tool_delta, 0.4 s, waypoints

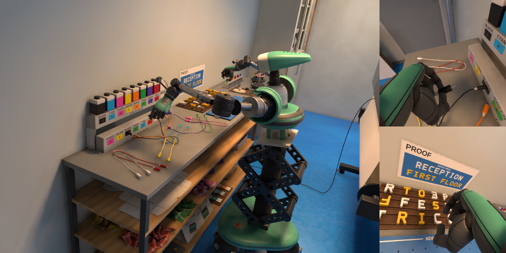R 312 530 2198, -26 96 1, -58 -17 79, 12, tips 17 28 107, 17 66 108, 6 43 75, -10 41 66, -22 39 60. L -144 602 1493, -38 92 12, 28 0 96, 0, tips 17 -37 105, 18 -59 107, 6 -45 63, -10 -42 56, -22 -41 51. Base. Camera 756, 4 39 92, 100 -9 0

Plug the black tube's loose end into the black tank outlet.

R503498499500500500500t500500500i499500500m500500500r500500500l501500500 L499496502500500500500t504474480i506525481m500500500r500500500l500500500 B494565443
